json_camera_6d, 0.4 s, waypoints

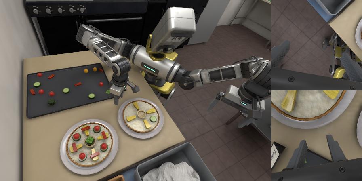R -86 43 752, -13 66 74, -35 66 -66, 43. L 345 98 573, -14 66 74, -83 -48 27, 110. Base. Camera 675, 14 -66 -74
{"right": {"position": [-0.086, 0.043, 0.752], "rotation": [0.926, 0.348, -0.144, -0.352, 0.663, -0.661], "gripper": 0.043}, "left": {"position": [0.345, 0.098, 0.573], "rotation": [-0.537, 0.577, -0.615, -0.832, -0.483, 0.272], "gripper": 0.110}, "base": [0.000, 0.000, 0.000]}

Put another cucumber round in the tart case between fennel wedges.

{"right": {"position": [-0.235, 0.008, 0.795], "rotation": [0.926, 0.352, -0.140, -0.352, 0.664, -0.660], "gripper": 0.043}, "left": {"position": [0.345, 0.098, 0.572], "rotation": [-0.537, 0.578, -0.615, -0.832, -0.483, 0.273], "gripper": 0.110}, "base": [0.000, 0.000, 0.000]}
